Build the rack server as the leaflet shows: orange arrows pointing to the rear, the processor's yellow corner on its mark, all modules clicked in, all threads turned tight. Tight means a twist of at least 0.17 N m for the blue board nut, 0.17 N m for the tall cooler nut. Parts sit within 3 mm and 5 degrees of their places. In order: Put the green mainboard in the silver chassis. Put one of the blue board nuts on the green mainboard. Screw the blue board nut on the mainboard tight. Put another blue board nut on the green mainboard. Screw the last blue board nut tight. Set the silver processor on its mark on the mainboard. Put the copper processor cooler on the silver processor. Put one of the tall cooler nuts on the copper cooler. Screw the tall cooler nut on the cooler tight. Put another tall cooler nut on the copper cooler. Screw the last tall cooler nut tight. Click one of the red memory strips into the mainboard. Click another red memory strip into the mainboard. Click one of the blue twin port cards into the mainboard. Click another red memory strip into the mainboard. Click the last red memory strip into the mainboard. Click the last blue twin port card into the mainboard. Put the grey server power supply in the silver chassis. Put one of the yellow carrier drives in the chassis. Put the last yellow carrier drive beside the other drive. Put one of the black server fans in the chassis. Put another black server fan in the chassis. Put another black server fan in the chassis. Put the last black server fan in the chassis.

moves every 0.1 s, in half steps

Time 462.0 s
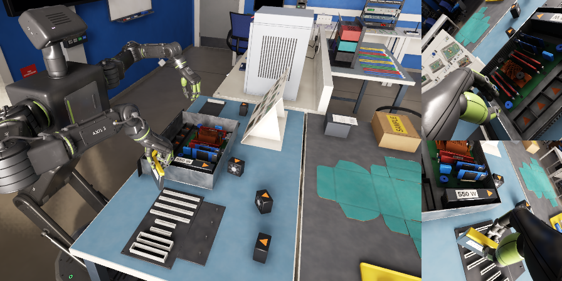C534 R461648432490599491591513538010t515532624i524557626m507558625r490543556l478542551e405594361 L481641548502600500416501554013t515467625i524439625m507439625r490460566l478461560e402609608

R500480607498548507500e594448598
R500486607498548507500e587456611
R500494605498548507500e577466618
R499500603500548506500e566476622
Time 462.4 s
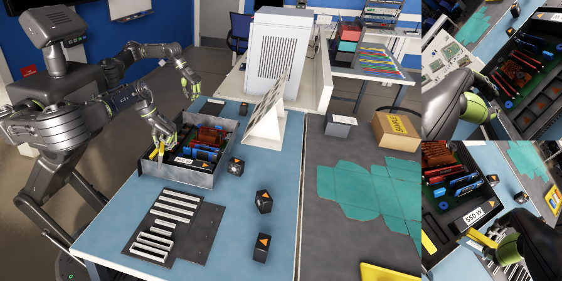C534 R462646456482598494598518503010t515532624i524557626m507558625r490543556l478542551e424584384 L481641549502600500416501554013t515467625i524439625m507439625r490460566l478461560e402609608

R500508599500546506500
R499520584500540506500
R498536561501528504500
R497550537503518501500
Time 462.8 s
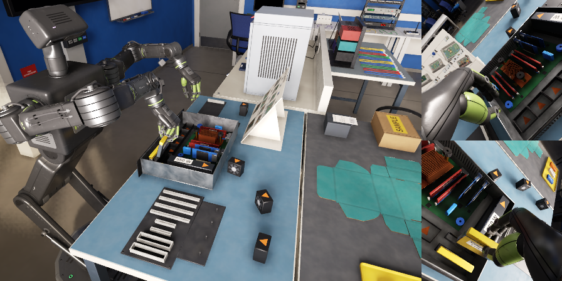C534 R462651475477597499594522475010t515532624i524557626m507558625r490543556l478542551e433584406 L481641549502600500416502554013t515467625i524439625m507439625r490460566l478461560e403609608

R498556513m499492496e523562520
R497548503500502500500e520572502
R497534499e511550503
R497518499e506526505
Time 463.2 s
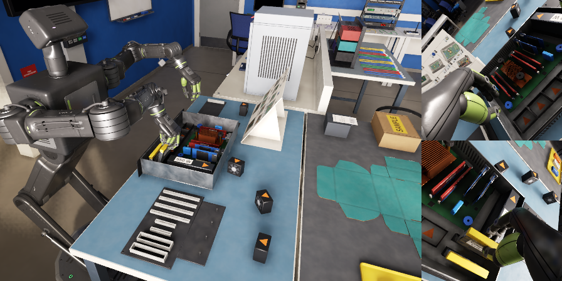C534 R462661477476597501593523471010t515532624i524557626m506557625r490543556l478542551e437596408 L481641548502600500416501554013t515467625i524439625m507439625r490460566l478461560e403609608

hold
hold
hold
hold
hold
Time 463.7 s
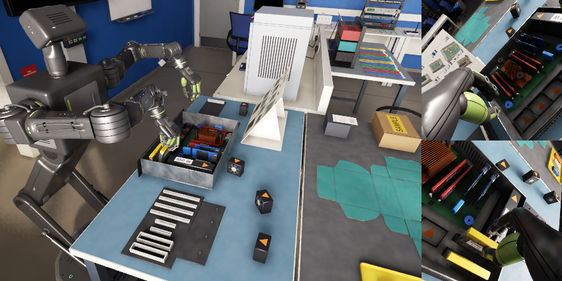C534 R462662477476597501593523472010t515532624i524557626m506557625r490543556l478542551e437598408 L481641548502600500416502554013t515467625i524439625m507439625r490460566l478461560e402609608

hold
hold
R497496497
hold
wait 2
